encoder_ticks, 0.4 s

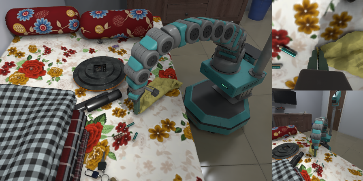R joints -25 19 11 7 -12 31 64, 730 96 22, 0 0 -100, -85 -53 0, 2. Torso joints 210. Camera 1035 641 771, -34 -62 -70, -87 49 -1
1766,2263,2174,2132,1911,2395,2771,2,210

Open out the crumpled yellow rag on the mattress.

1767,2263,2174,2132,1911,2396,2771,0,210
